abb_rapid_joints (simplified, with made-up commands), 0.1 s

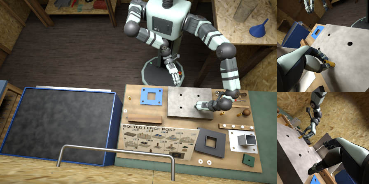R joints 113 -15 66 111 40 63 -15, 404 223 165, 46 40 -79, 59 53 61, 81, tips 13 -10 103, 18 89 104, 3 90 105, -11 90 102. L joints 118 43 -9 57 -46 -66 -77, 500 433 109, -6 5 -100, -21 98 7, 8, tips 13 -28 105, 20 -48 106, 6 -49 105, -8 -36 48. Torso joints 709. Base. Camera 911 286 1136, -31 -24 -92, -43 90 -9
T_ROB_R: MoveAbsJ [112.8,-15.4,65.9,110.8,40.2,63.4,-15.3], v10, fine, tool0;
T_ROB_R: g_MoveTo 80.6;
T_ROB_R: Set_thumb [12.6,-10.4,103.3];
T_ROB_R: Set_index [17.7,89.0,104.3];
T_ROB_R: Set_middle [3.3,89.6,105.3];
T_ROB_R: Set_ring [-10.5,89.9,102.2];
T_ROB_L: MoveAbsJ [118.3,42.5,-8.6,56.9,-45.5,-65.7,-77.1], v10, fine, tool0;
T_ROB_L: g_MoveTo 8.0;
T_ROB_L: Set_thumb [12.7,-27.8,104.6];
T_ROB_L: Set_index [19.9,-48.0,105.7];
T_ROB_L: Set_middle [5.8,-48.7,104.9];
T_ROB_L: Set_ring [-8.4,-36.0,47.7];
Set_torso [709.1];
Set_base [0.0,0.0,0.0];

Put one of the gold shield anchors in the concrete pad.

T_ROB_R: MoveAbsJ [112.9,-15.4,65.8,110.9,40.0,63.4,-15.4], v10, fine, tool0;
T_ROB_R: Set_thumb [12.5,-10.3,103.3];
T_ROB_R: Set_ring [-10.6,89.9,102.2];
T_ROB_L: MoveAbsJ [118.8,45.2,-8.1,58.0,-47.5,-64.4,-78.6], v150, fine, tool0;
T_ROB_L: g_MoveTo 0.0;
T_ROB_L: Set_thumb [14.1,-36.1,102.4];
T_ROB_L: Set_index [18.6,-42.0,103.7];
T_ROB_L: Set_middle [5.4,-45.6,103.7];
T_ROB_L: Set_ring [-8.4,-36.0,47.6];
Set_base [0.0,-0.1,0.0];
